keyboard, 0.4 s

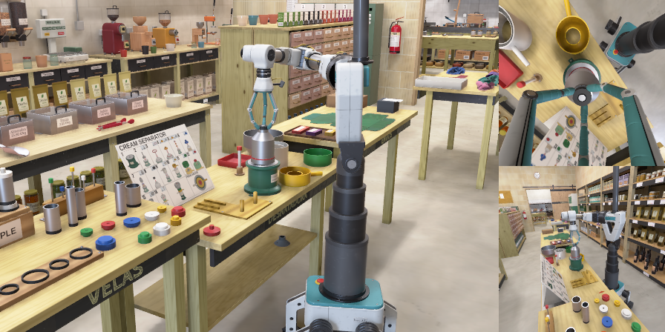R 57 498 2193, 0 100 0, -15 0 -99, 32, tips 0 -22 198, 22 5 198, -17 16 199. Base. Camera 773, 0 29 96, 100 0 0

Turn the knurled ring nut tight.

> d4 r30 w18 e1 z7 thumb 0 -8 1 index 9 3 1 middle -7 7 1
